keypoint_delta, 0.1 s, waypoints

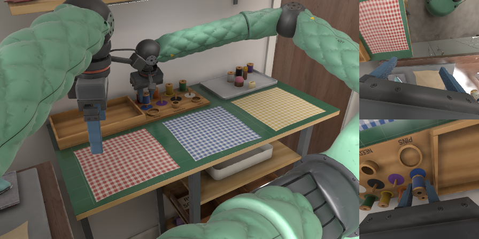R -150 519 1025, -17 94 30, -88 -1 -48, 31. L -173 322 500, -8 100 -1, 17 0 -99, 110. Base. Camera 574, -2 52 85, 100 4 0

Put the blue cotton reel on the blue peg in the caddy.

R500508500496500498504500502 L500500500 B500500500
